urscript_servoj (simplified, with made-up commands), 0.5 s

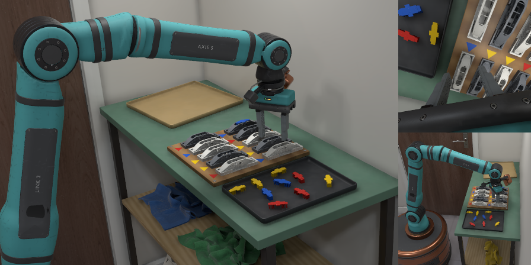R joints 1 9 98 0 73 -36, 742 -10 76, 0 1 -100, -57 82 1, 53. Camera -30 -1305 761, 36 84 -40, 90 -43 -9
servoj([0.0172, 0.1615, 1.7045, 0.0070, 1.2726, -0.6308])
rq_move(133)

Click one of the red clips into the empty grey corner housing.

servoj([0.1957, 0.1739, 1.7433, -0.0032, 1.2206, -0.2126])
